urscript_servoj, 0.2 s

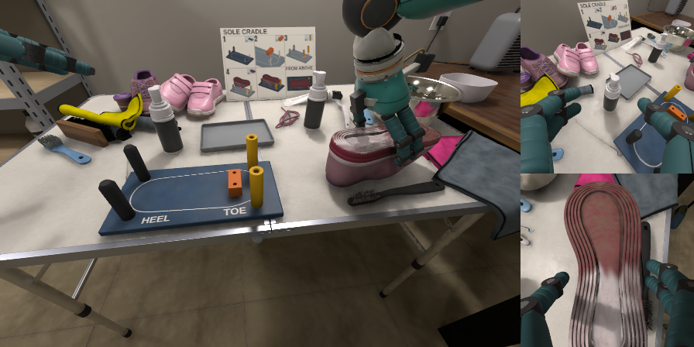R joints 86 55 -85 98 -117 92 54, 501 -279 85, 10 -46 -88, -97 -23 0, 99, tips 0 -59 146, 12 58 147, -12 57 146. L joints 29 43 6 109 -111 64 -111, 563 254 216, 65 -57 -51, -64 -76 3, 74, tips 0 49 146, 12 -42 146, -12 -42 146. Torso joints 446. Base. Head -6 41. Camera 189 -9 294, 75 -8 -66, -10 -99 0
servoj([1.4940, 0.9536, -1.4919, 1.7102, -2.0483, 1.5993, 0.9385]) # right
rq_move(55) # right
set_thumb([0.000, -0.059, 0.146]) # right
set_index([0.012, 0.058, 0.147]) # right
set_middle([-0.012, 0.057, 0.146]) # right
servoj([0.5031, 0.7461, 0.1107, 1.9057, -1.9387, 1.1109, -1.9344]) # left
rq_move(106) # left
set_thumb([0.000, 0.049, 0.146]) # left
set_index([0.012, -0.042, 0.146]) # left
set_middle([-0.012, -0.042, 0.146]) # left
set_torso([0.446])
set_base([0.000, 0.000, 0.0000])
set_head([-0.1039, 0.7212])

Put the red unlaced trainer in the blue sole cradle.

servoj([1.4858, 0.9474, -1.4956, 1.7027, -2.0581, 1.5902, 0.9413]) # right
rq_move(54) # right
set_thumb([0.000, -0.059, 0.145]) # right
set_middle([-0.012, 0.058, 0.146]) # right
servoj([0.5318, 0.7365, 0.0586, 1.8750, -1.9915, 1.1012, -1.9320]) # left
rq_move(112) # left
set_thumb([0.000, 0.046, 0.146]) # left
set_index([0.012, -0.043, 0.147]) # left
set_middle([-0.012, -0.043, 0.147]) # left
